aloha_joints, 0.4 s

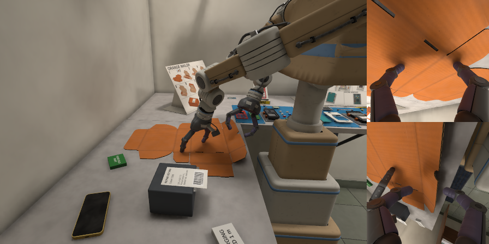R joints 49 5 -96 106 -62 -67 -14, 263 20 52, 39 31 -87, -92 4 -40, 57, tips 0 -37 136, 0 37 137. L joints 65 13 -98 71 -47 -22 5, 440 72 18, 25 -25 -94, 70 71 0, 99, tips 0 60 146, 0 -56 146. Torso joints 592. Base. Camera 414 800 412, 9 -92 -38, -100 -9 -1
[1.133, 0.218, -1.711, 1.244, -0.826, -0.384, 0.085, 0.79, 0.000, 0.060, 0.146, 0.000, -0.056, 0.146, 0.852, 0.090, -1.669, 1.844, -1.090, -1.163, -0.239, 0.45, 0.000, -0.037, 0.136, 0.000, 0.037, 0.137, 0.592, 0.000, 0.000, 0.000]

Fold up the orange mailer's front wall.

[1.118, 0.205, -1.726, 1.208, -0.808, -0.370, 0.058, 0.77, 0.000, 0.057, 0.147, 0.000, -0.056, 0.147, 0.901, 0.185, -1.783, 1.897, -0.888, -1.135, -0.339, 0.45, 0.000, -0.037, 0.136, 0.000, 0.037, 0.137, 0.592, 0.000, 0.000, 0.000]
